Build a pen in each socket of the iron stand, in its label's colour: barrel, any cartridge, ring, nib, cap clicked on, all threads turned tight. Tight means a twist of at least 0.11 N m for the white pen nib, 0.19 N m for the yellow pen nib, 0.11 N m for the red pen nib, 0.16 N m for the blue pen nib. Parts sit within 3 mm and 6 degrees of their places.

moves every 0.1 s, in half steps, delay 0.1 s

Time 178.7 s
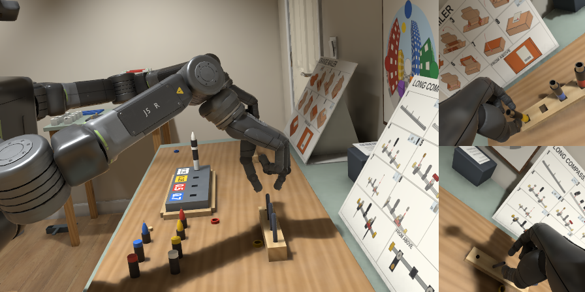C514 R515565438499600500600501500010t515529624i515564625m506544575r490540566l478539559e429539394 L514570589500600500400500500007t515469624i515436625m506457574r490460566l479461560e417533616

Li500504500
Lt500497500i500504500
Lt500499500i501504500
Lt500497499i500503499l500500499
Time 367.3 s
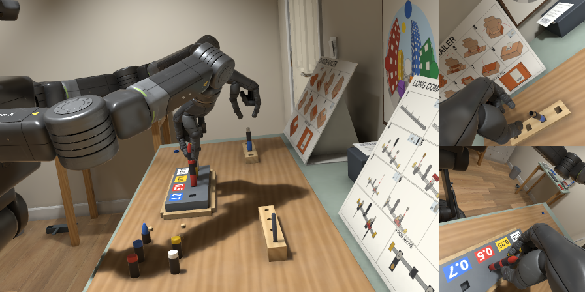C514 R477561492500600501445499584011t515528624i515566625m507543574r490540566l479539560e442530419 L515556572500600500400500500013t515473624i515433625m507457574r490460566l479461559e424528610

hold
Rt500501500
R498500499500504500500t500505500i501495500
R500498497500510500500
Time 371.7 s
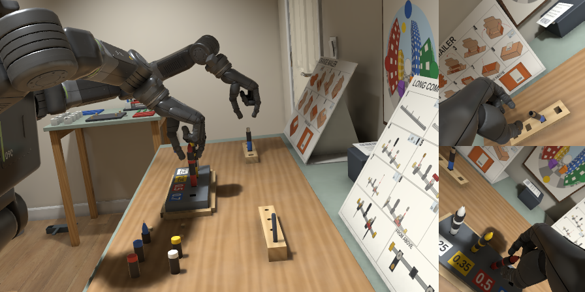C514 R477561492500600499597501525011t516529625i515566626m507544568r490541560l478540554e433497413 L515556572500600500400500500013t515473624i515433625m507457574r490460566l479461559e424528610

R500498497503406500500m499500502r500498504l501499504e488536452
R500498497502414501500
R500496500502416501500m500500502e512570482
R500498500500416500500m500500502r500501501e522594492
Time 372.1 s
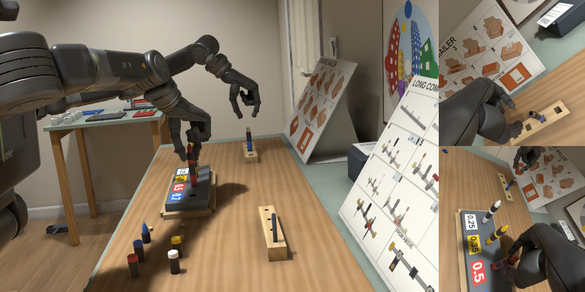C514 R477561492500600499562501579012t515528625i515566626m506544570r490539564l479539559e430504402 L515556572500600500400500500013t515473624i515433625m507457574r490460566l479461559e424528610

R500500497500410500500m500500502r500501501e530610511
R500498497500400500500m500500502r500501501e536596539
R497500497500390500500m500500502
R497498500501384498500m500500502r500500501
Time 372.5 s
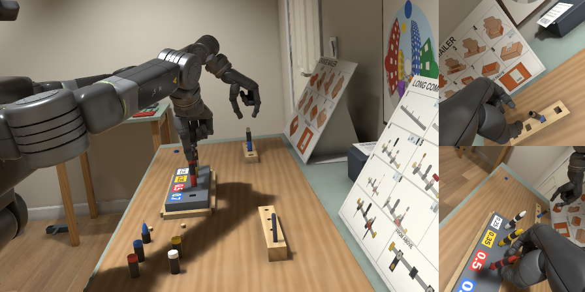C514 R477561492500600499501501600012t515528625i515566626m506544572r490540565l479539559e436524404 L515556572500600500400500500013t515473624i515433625m507457574r490460566l479461559e424528610

R497498500501394498500
R497498500500434500500
R496498499500474500500
R497498497
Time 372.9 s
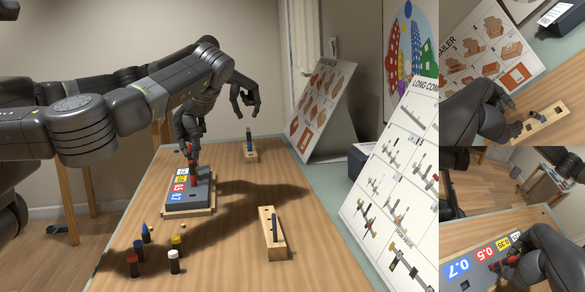C514 R477561492500600500445500583012t515528625i515566626m506544574r490540566l479539559e442529419 L515556572500600500400500500013t515473624i515433625m507457574r490460566l479461559e424528610

hold
Rt500502500i500498500
R498498499500504500500t500506500i500494500
R498498499498510499500i500493500
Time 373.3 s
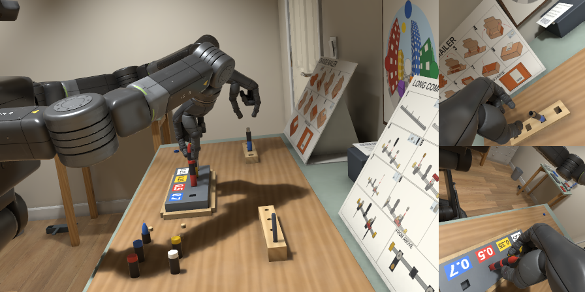C514 R477561492500600500444500583010t515529625i515565626m506544574r490540566l479539559e442529419 L515556572500600500400500500013t515473624i515433625m507457574r490460566l479461559e424528610

R498498496498514499500t500505500i501493500e496492486
R498498496500516500500t500501499i501496499
R498498496500516500500t500505498i501494498r500500499
R498498499500516500500t501510497i501491497m500500497r500500497l500501498
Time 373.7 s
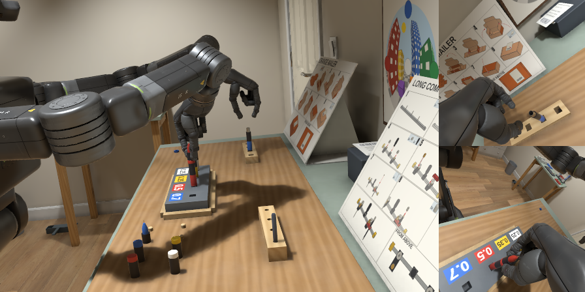C514 R477561492500600500453500588005t515532625i516560626m506544574r490540566l479539559e441528417 L515556572500600500400500500013t515473624i515433625m507457574r490460566l479461559e424528610

R498498499500542500500t501514496i501489496l501500497
R498498499500580500500m500500497r500500497l501500497
R497498497501602498500i502489496m500500497r500500497l501500498e463478424
R497496497501602498500t503512497m500500497r500500497l500500498e465454438
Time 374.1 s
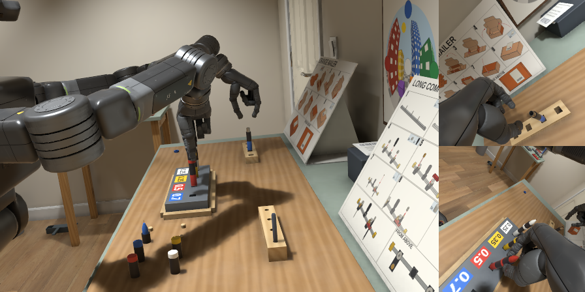C514 R477561492500600499490501600003t514533624i516559625m506544571r490540563l479539556e439527410 L515556572500600500400500500013t515473624i515433625m507457574r490460566l479461559e424528610

R497496497501596498500m500500497r500500497l500500498
R497498500502596501500
R497498500502594501500t503513496m500500497r500501497l500501498e487446494
R497498500500592500500e496440515
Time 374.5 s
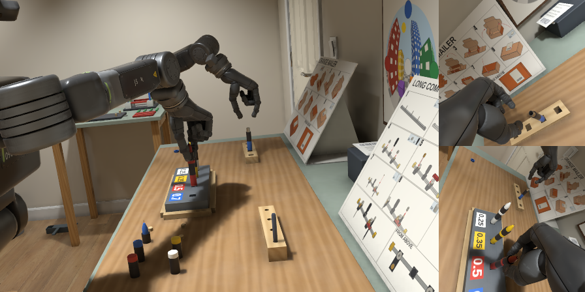C514 R477561492500600499555501583003t514533625i516559625m506544568r490540559l479539554e433518400 L515556572500600500400500500013t515473624i515433625m507457574r490460566l479461559e424528610

R497498500500594500500
R497498500501598498500t504512496m500500497r499501499l500501498e514454550
R500498500500606500500
R500498500500612500500
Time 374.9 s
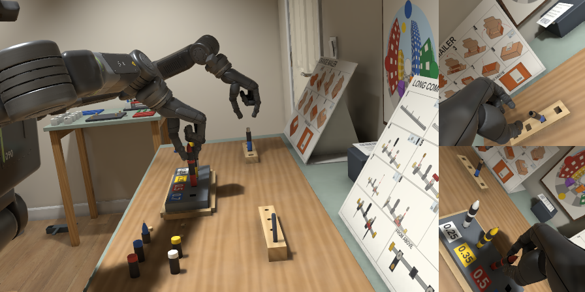C514 R477561492500600500595500531003t515534624i516559625m507544564r490541557l478541552e433507405 L515556572500600500400500500013t515473624i515433625m507457574r490460566l479461559e424529610

R500498500500616500500m500501499r500501499l500501499e528468602
R498498499500618500500
R496496499499618502500
R496500499499616502500e516492608
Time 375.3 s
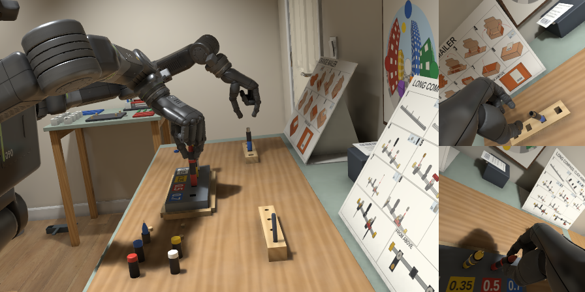C514 R477561492500600501589500454003t515534624i516559625m507545563r490542556l478542551e438501423 L515556572500600500400500500013t515473624i515433625m507457574r490460566l479461559e424528610

R496500499499618502500e501472611
R496498499499600502500e492468596
R496496499499558502500
R497496500500520500500
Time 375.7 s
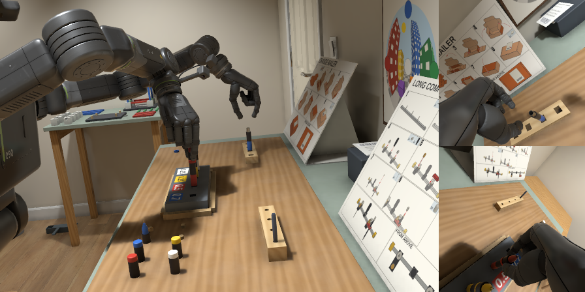C514 R477561492500600500535500406003t515534624i516559625m507545563r490542556l478542551e439497443 L515556572500600500400500500013t515473624i515433625m507457574r490460566l479461559e424528610

R497498497
R497498497
hold
Rt503511497i501491497r500501500
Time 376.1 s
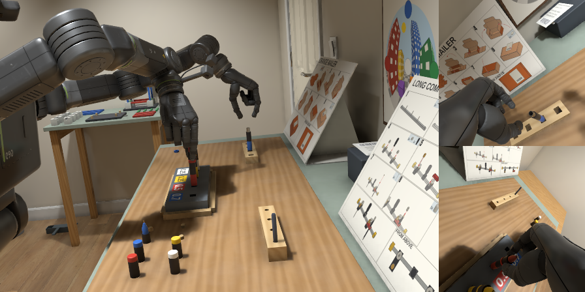C514 R477561492500600500532500405004t516534624i516559625m507545563r490542556l478542551e438496446 L515556572500600500400500500013t515473624i515433625m507457574r490460566l479461559e424528609

R498498499500496500500t501504499i500496499
R498498499500488500500t500499500i500501500r500499500
R497498497500454500500t500499500r500499500
R497498497502414501500t500498500i500501500e489480440
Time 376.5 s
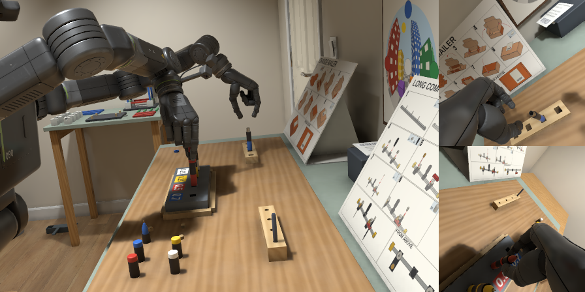C514 R477561492500600500538500408006t516532624i516560626m507545563r490542556l478542551e438496445 L515556572500600500400500500013t515473624i515433625m507457574r490460566l479461559e424528610

R498498496502388501500t500498500i500502500
R498496496500382500500t500496500i500504500e482490404
R497498497501380498500t500497500m500500501r500500501l500500501
R497496500501382498500m500498504r500500503l500498503
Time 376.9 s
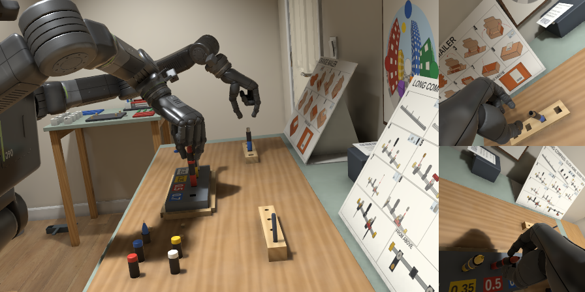C514 R477561492499600500592501460010t516529624i516564626m507545563r490542556l478542551e436493429 L515556572500600500400500500013t515473624i515433625m507457574r490460566l479461559e424528610

R498498499500384500500i499501500m500497505r500499504l501497504e477532394
R500498497500386500500m500499504r500499507l500499504e475530410
R498498499502394501500m500500503l501500503e477526430
R498498499503406500500m500500503r500500504l500500502
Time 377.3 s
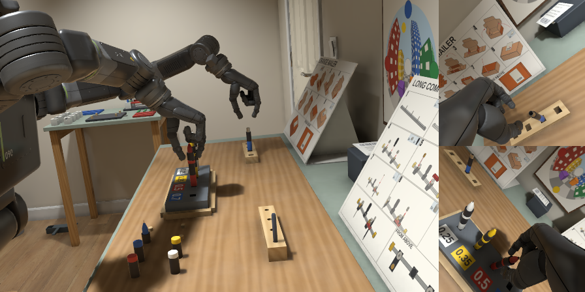C514 R477561492500600499592501540011t515528624i515565626m507543568r490540562l478540555e432498409 L515556572500600500400500500013t515473624i515433625m507457574r490460566l479461559e424528610

R500498497503414500500r500500502l500500502
R500498497502416501500m500500502r500500502l500500502e509564476
R500498500500414500500m500500502e520592488
R498498499500412500500m500500502l501500502e531608509
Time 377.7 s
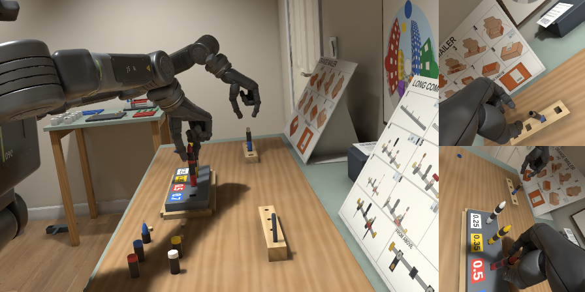C514 R477561492500600499552501585011t515528624i515565626m507543571r490540566l478540558e430507401 L515556572500600500400500500013t515473624i515433625m507457574r490460566l479461559e424528610

R500500497500402500500m499500502e535604533
R497500497500390500500m499500502
R497500500500384500500m500501502l500499501
R497498500501390498500
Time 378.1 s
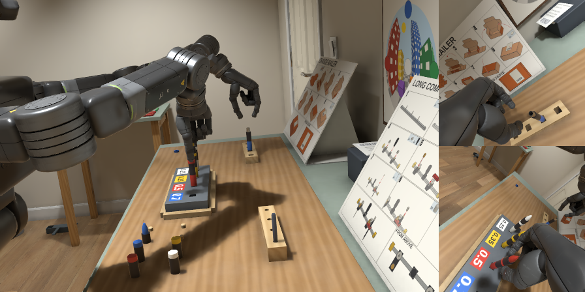C514 R477561492500600499484501599011t515528624i515566626m506542573r490541566l479540559e437526407 L515556572500600500400500500013t515473624i515433625m507457574r490460566l479461559e424528610

R497498500501426498500m500501501
R497496500500468500500
hold
R498498496
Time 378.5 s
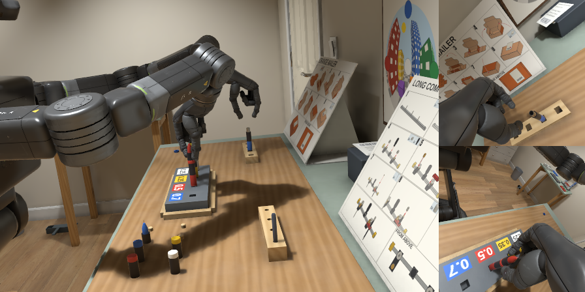C514 R477561492500600500444500583011t515528624i515566626m506543574r490540566l479539560e442528419 L515556572500600500400500500013t515473624i515433625m507457574r490460566l479461559e423528610

hold
hold
R498498499500506500500t499503500i500496500
R497498497500512500500t500505500i501494500
